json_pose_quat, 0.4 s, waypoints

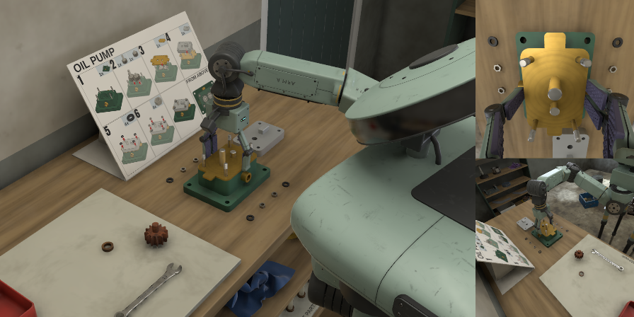R 684 -129 73, 0 0 -100, 97 23 0, 90. Base. Camera -154 598 848, 61 -55 -57, -67 -75 1
{"arm": {"position": [0.684, -0.129, 0.073], "rotation": [0.001, -0.622, -0.783, 0.001], "gripper": 0.090}, "base": [0.000, 0.000, 0.000]}

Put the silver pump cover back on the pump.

{"arm": {"position": [0.684, -0.129, 0.072], "gripper": 0.103}}
